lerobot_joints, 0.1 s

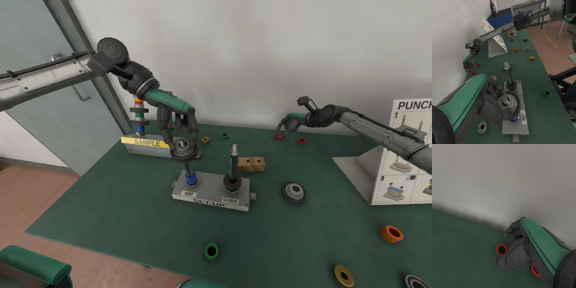R joints 84 31 -80 55 93 -39 23, 725 -129 37, -2 50 -86, 100 4 0, 29, tips 15 16 125, 15 77 126, 6 43 74, -10 40 66, -21 39 60. L joints 115 71 -95 112 133 -73 -23, 398 170 206, -36 -14 -92, -37 93 0, 19, tips 16 -22 124, 16 -68 125, 7 -45 63, -10 -43 56, -22 -42 51. Torso joints 210. Base. Head 13 33. Camera 159 21 445, 71 19 -67, 23 -97 -4
{"right_j1.pos": 83.8, "right_j2.pos": 31.0, "right_j3.pos": -79.5, "right_j4.pos": 54.8, "right_j5.pos": 92.7, "right_j6.pos": -39.4, "right_j7.pos": 23.4, "right_grip.pos": 30, "right_thumb_x.pos": 15.1, "right_thumb_y.pos": 16.5, "right_thumb_z.pos": 124.5, "right_index_x.pos": 15.1, "right_index_y.pos": 77.3, "right_index_z.pos": 125.6, "right_middle_x.pos": 6.3, "right_middle_y.pos": 43.4, "right_middle_z.pos": 74.0, "right_ring_x.pos": -9.9, "right_ring_y.pos": 40.1, "right_ring_z.pos": 66.4, "right_little_x.pos": -20.9, "right_little_y.pos": 39.2, "right_little_z.pos": 59.6, "left_j1.pos": 115.1, "left_j2.pos": 71.3, "left_j3.pos": -95.0, "left_j4.pos": 111.6, "left_j5.pos": 133.2, "left_j6.pos": -72.9, "left_j7.pos": -23.1, "left_grip.pos": 20, "left_thumb_x.pos": 15.6, "left_thumb_y.pos": -22.1, "left_thumb_z.pos": 124.4, "left_index_x.pos": 15.7, "left_index_y.pos": -68.4, "left_index_z.pos": 125.1, "left_middle_x.pos": 6.5, "left_middle_y.pos": -44.6, "left_middle_z.pos": 62.5, "left_ring_x.pos": -10.1, "left_ring_y.pos": -43.3, "left_ring_z.pos": 55.9, "left_little_x.pos": -22.1, "left_little_y.pos": -41.9, "left_little_z.pos": 51.1, "t1.pos": 210.1, "forward.pos": 0.0, "left.pos": 0.0, "turn_left.pos": 0.0, "pan.pos": 13.2, "tilt.pos": 33.1}

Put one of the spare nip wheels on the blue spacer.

{"right_j1.pos": 83.8, "right_j2.pos": 30.9, "right_j3.pos": -79.5, "right_j4.pos": 54.6, "right_j5.pos": 92.9, "right_j6.pos": -39.5, "right_j7.pos": 23.2, "right_grip.pos": 30, "right_thumb_x.pos": 15.2, "right_thumb_y.pos": 16.2, "right_thumb_z.pos": 124.5, "right_index_x.pos": 15.0, "right_index_y.pos": 77.7, "right_index_z.pos": 125.6, "right_middle_x.pos": 5.6, "right_middle_y.pos": 43.4, "right_middle_z.pos": 74.1, "right_ring_x.pos": -10.0, "right_ring_y.pos": 40.2, "right_ring_z.pos": 65.8, "right_little_x.pos": -21.4, "right_little_y.pos": 39.5, "right_little_z.pos": 59.2, "left_j1.pos": 110.0, "left_j2.pos": 70.8, "left_j3.pos": -96.5, "left_j4.pos": 110.3, "left_j5.pos": 133.5, "left_j6.pos": -70.6, "left_j7.pos": -26.3, "left_grip.pos": 4, "left_thumb_x.pos": 16.6, "left_thumb_y.pos": -39.4, "left_thumb_z.pos": 120.4, "left_index_x.pos": 17.7, "left_index_y.pos": -52.5, "left_index_z.pos": 121.1, "left_middle_x.pos": 6.5, "left_middle_y.pos": -44.6, "left_middle_z.pos": 62.5, "left_ring_x.pos": -10.2, "left_ring_y.pos": -43.5, "left_ring_z.pos": 55.6, "left_little_x.pos": -21.8, "left_little_y.pos": -42.0, "left_little_z.pos": 51.2, "t1.pos": 210.1, "forward.pos": 0.0, "left.pos": 0.1, "turn_left.pos": 0.0, "pan.pos": 13.2, "tilt.pos": 33.1}
